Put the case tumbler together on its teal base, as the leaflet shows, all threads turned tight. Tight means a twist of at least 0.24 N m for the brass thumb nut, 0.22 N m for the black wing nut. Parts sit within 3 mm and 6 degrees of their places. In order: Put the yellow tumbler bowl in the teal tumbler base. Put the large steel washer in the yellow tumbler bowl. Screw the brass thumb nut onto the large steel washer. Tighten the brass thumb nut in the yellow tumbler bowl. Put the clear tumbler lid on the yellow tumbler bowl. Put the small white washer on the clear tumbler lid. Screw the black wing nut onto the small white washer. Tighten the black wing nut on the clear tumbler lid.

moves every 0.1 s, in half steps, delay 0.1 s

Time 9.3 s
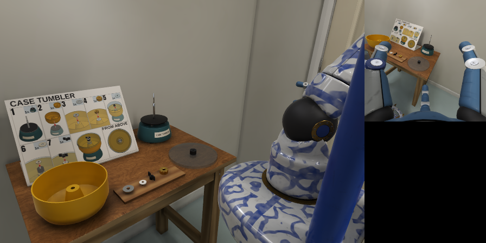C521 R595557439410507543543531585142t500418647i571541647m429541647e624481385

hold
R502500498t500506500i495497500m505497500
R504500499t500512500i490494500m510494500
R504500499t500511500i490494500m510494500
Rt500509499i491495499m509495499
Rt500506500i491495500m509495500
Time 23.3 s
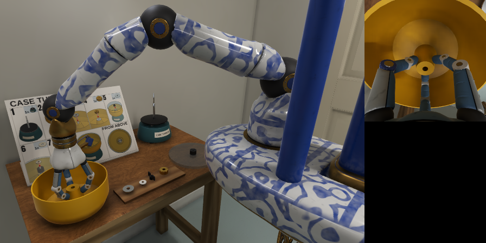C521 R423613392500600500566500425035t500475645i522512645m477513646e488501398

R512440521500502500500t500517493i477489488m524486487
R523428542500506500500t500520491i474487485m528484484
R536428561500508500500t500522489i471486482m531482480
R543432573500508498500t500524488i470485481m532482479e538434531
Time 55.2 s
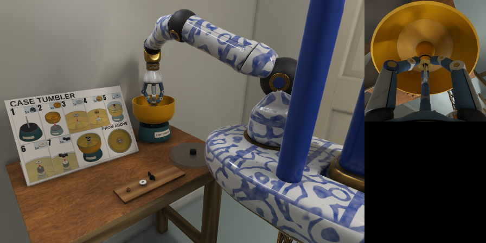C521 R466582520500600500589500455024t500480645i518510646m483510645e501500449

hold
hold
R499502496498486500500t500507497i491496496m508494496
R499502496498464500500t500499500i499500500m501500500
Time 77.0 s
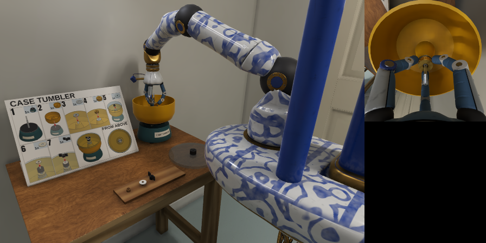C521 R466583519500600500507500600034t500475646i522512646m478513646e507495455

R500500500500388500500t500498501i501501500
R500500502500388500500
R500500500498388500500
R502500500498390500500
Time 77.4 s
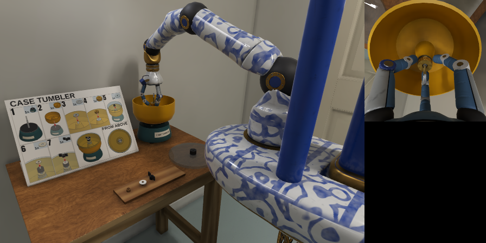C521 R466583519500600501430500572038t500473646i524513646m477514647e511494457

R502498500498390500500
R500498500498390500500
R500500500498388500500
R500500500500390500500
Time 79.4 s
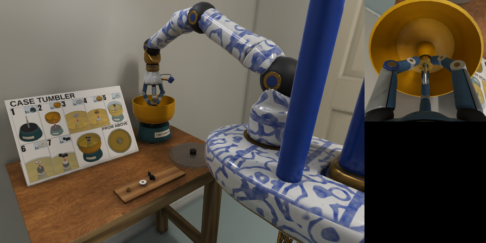C521 R466584520500600500418500443025t500479646i519510646m483510646e516493463

R500498498502610500500i490497496m509494495
R500500498500612500500i491497496
R500498500500610500500t500506497m508494495
R500498500502612500500m509494496
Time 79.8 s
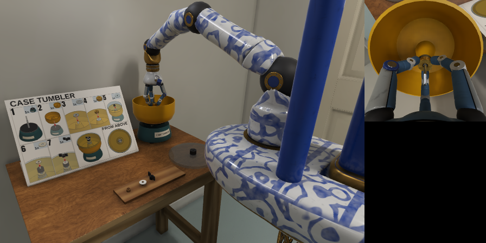C521 R466584520500600500402500522026t500479646i518510646m482510646e513493460

R500498498502612500500t500507497m509494495
R500498498502610500500t500509496i490496495m511493494
R500498498500612500500i489495495m512492493e479510483
R500498498500612500500m512492494
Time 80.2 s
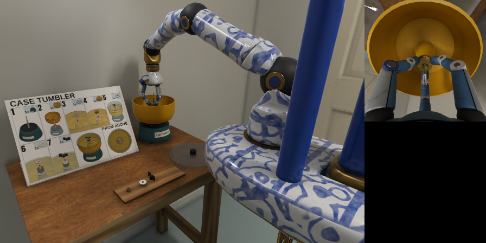C521 R466584520500600500450500587026t500479646i518510645m482510646e510494457

R498498500502612500500
R500498500502612500500
R500498500502612500500
R498498500502612500500
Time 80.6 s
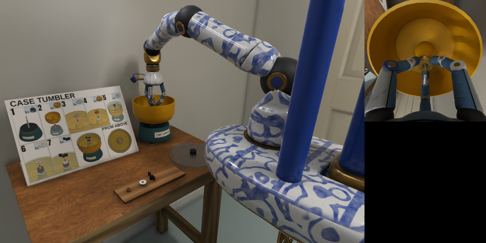C521 R466584520500600500530500595025t500479645i519509645m483511646e506497454

R498498500502604500500i486498495m510488494
R500498498500566500500i486502495m508484493
R500498498500524500500i486504496m507481493
hold
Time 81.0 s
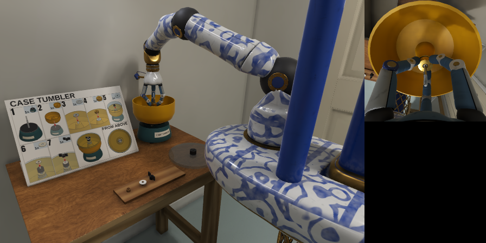C521 R466584520500600500584500554025t500480645i520506645m484514646e504498452

Ri485503495m508483493
Rt500511496i482500493m511481491
R500498498500502500500t500519491i473493485m521476483
R500498498500504500500t500524487i468489480m527474477
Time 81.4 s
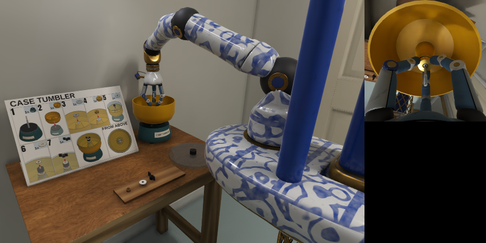C521 R466584520500600500585500553025t500480645i518509646m484512646e504498452

R500498498500506500500i467489479m527474476
R500498498500508500500m526473476
R500498498500526500500i467490479
R500498498500546500500
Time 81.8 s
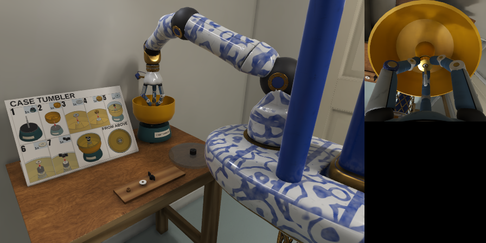C521 R466584520500600500586500550024t500480645i518509645m484512646e504498452

R500498498500556500500
R500498498502556500500
R500498498502538500500t500524486i467492479m525472476
hold
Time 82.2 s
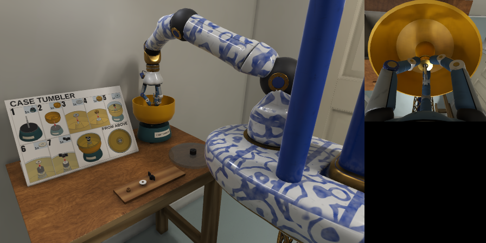C521 R466584520500600500598500517024t500480645i519507645m485513645e503499451

Ri465495479m523469475
hold
Rt501519491i473493485m521475482
Rt500507497i490498496m507492496
Rt500499500i501500500m499500500
Rt500499500i500501500m499500500
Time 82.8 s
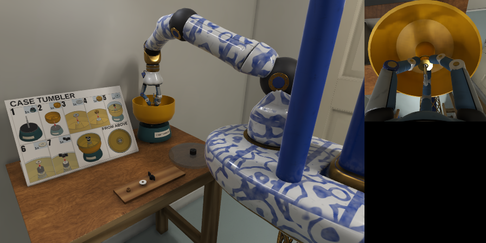C521 R466584520500600500599500511025t500480646i520506645m486514646e502499451

Rt500498500i500502500m498500500
R500500500500502500500i500502500m498500500
Rt500499500m498500500
hold
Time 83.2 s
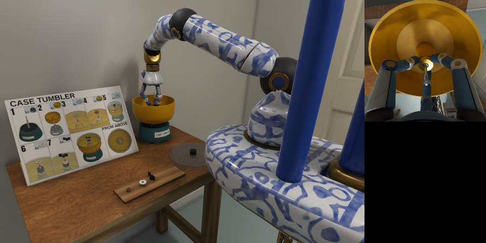C521 R466584519500600500599500510030t500477646i522508646m484516646e502499451

hold
Ri500501499
hold
R502498500
R500496500
R500488500500496500500
R500476500500488500500
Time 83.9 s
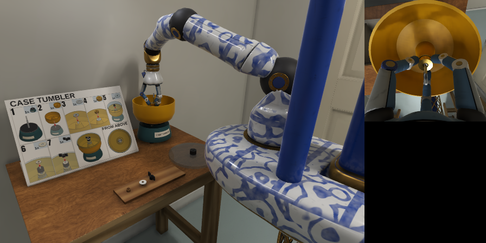C521 R466583519500600500599500510031t500477646i522509645m483516646e502499451

R500452500498478500500i500500501m498500500
R502428498500468500500t500499500i500502501m496499500
R505414495502458500500t500498500i500503501m496498500e514456483
R511410488505452503500t500496501i502504501m495499501e517442469
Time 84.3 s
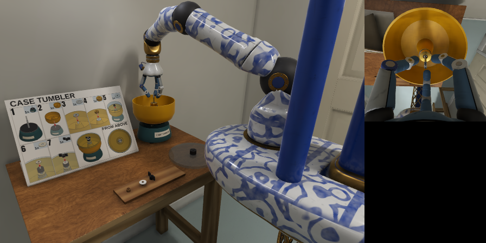C521 R466571519499600500596501529033t500476646i523510646m480515646e505494450

R526432473516450510500t500495501i503504501m495500501
R542458456525450516500
R553478444530450515500t500498500
R553492444530450511500m499500500
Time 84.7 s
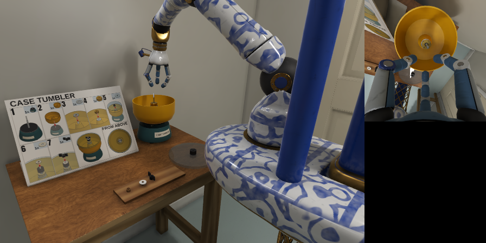C521 R472559513488598513578501562041t500471647i525514647m476515647e511475438

R553510444528448504500
R553524444523446497500
R551544448517444489500
R550558452512444484500
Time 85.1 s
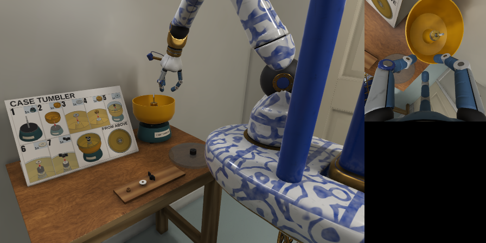C521 R484562502478594526549488587042t500471646i525514647m475514647e527458426

R545566453508444481500
R546568451508442481500
R545566453506442481500
R547568453506442481500
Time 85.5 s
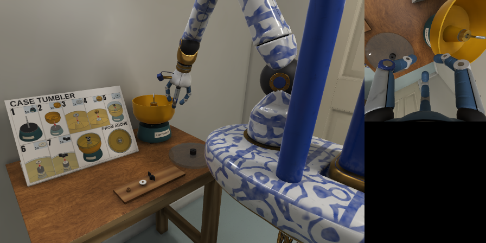C521 R494576491479595524506477597042t500471646i525514647m475514647e533456428

R545568453506444483500
R545568453506442483500
R545566453506442483500
R545566453505442485500
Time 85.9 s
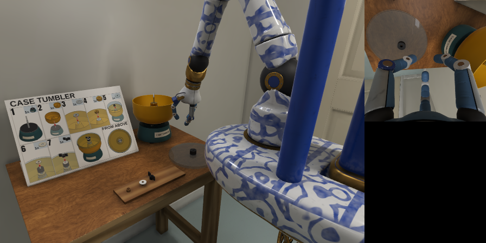C521 R504591481483596522462473589042t500471646i525514647m475514647e536458437

R540560458503448486500
R534550465503456488500
R522536474502470492500
R514522485501482494500
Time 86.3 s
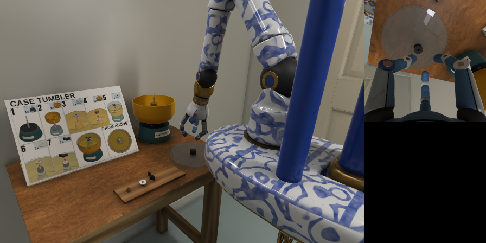C521 R513603473484597519431476568042t500471646i525514647m475514647e538463447

R508510493500492498500
R502504498
R502502500500500500500
R500500500
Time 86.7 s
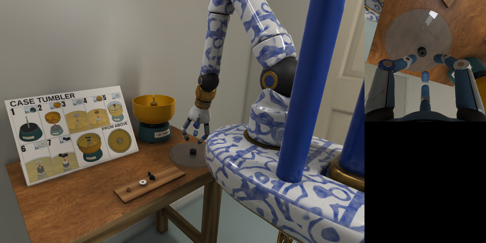C521 R514605472485597519427476564042t500471646i525514647m475514647e537465450

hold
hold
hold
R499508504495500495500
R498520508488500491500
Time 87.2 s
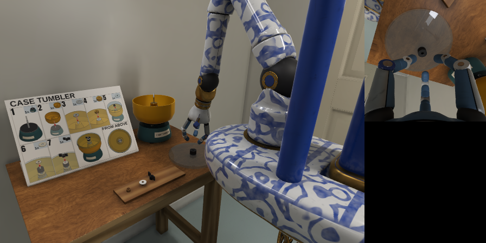C521 R514605472485597519427476564042t500471646i525514647m475514647e537465450

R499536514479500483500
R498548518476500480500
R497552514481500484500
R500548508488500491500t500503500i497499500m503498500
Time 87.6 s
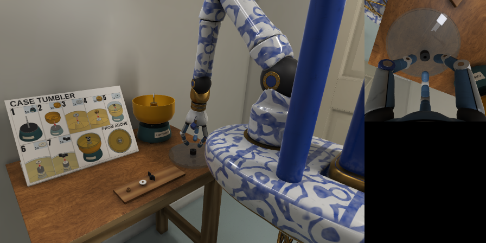C521 R514612474496600506425493566042t500471646i525514647m475514647e529471453

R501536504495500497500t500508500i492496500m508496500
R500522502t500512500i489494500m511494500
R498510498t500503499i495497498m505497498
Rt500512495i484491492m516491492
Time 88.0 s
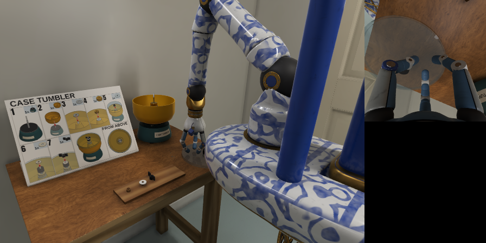C521 R514620475500600500425500566028t500478647i519511647m481511647e525479458

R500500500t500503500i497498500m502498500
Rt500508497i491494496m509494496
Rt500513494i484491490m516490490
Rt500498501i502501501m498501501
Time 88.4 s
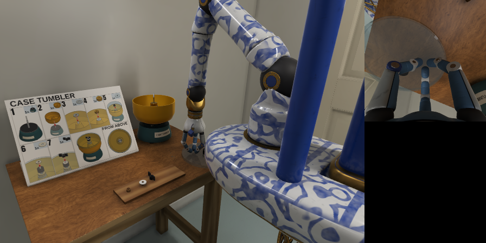C521 R514621475500600500425500566009t500486645i510506644m489506644e525479459

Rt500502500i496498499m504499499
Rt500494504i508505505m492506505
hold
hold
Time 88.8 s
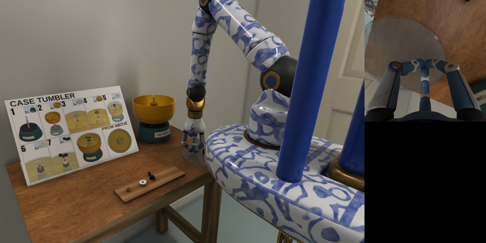C521 R514621475500600500425500566003t500489644i507504643m492504643e525479459

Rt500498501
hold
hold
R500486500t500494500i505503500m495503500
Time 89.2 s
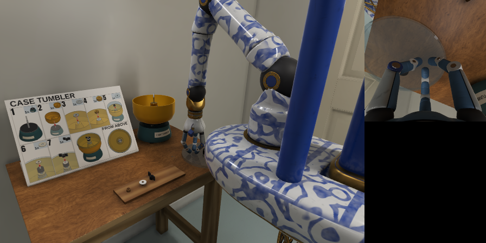C521 R514621475500600500425500566016t500484647i514507646m486508646e525479459

R504472501t500489500i510506500m490506500
R516466502t500488500i510507500m490506500
R530468503
R544480504
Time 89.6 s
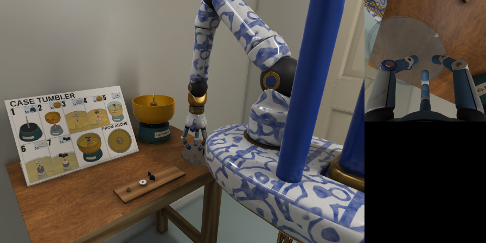C521 R516615475500600500425500566037t500473647i523513646m477513646e527475456

R554494504
R548500506i501500500
R536500504
R518500502
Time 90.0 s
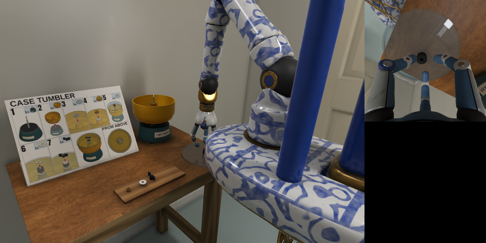C521 R526614477499600500425500566042t500471647i525515646m475514647e535472458

R506500501
hold
hold
hold
R500508500
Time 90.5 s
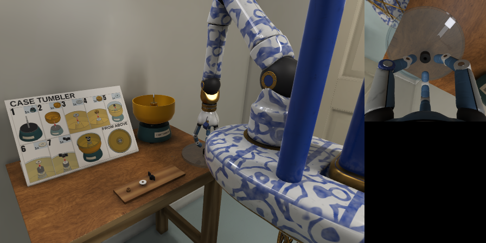C521 R527614477500600500425500566042t500471647i525514646m475514647e536472459

R502518500
R502526500
R500530500t500503500i498499500m502499500
R498524500t500508500i493496500m507496500
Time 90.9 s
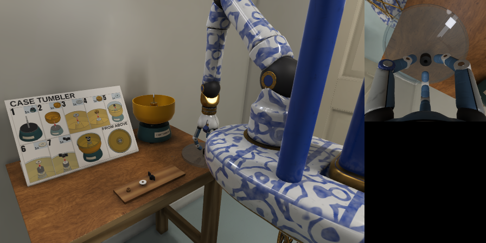C521 R528618477500600500425500566042t500471647i525514646m475514647e536475462

R500516500t500512500i490494500m510494500
Rt500503500i497498500m502498500
Rt500508497i490494496m510494496
Rt500517491i479488487m521488487
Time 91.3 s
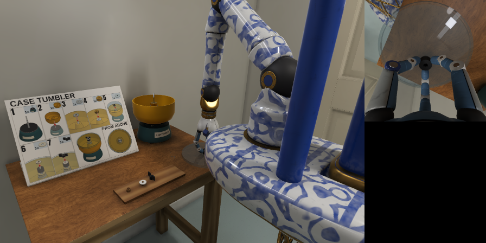C521 R528621477500600500425500566026t500479647i519511647m482510647e535478464

Rt500526486i469482478m531483478
Rt500520489i476486484m524486484
Rt500517491i479487487m522488487
hold
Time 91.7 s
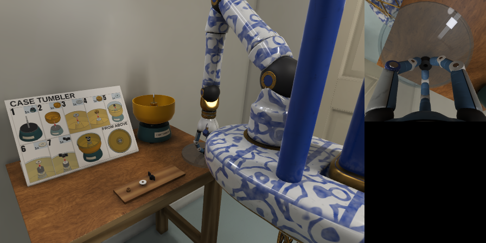C521 R528621477500600500425500566021t500482645i516510645m484509645e535478464

hold
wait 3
R500486500
R498470500
R495444503502496500500
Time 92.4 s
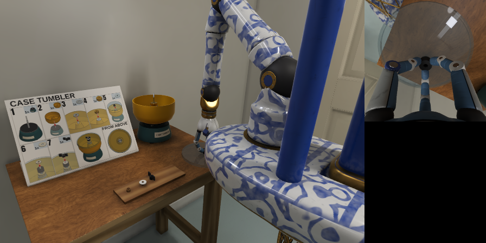C521 R528620477500600500425500566021t500482645i516510645m484509645e535477464

R490422506506490501500
R486408509509484504500t500519489i476485484m525486483
R480404514511478506500t500522488i474483481m528485480
R478400516513476507500t500524486i471482478m531483477
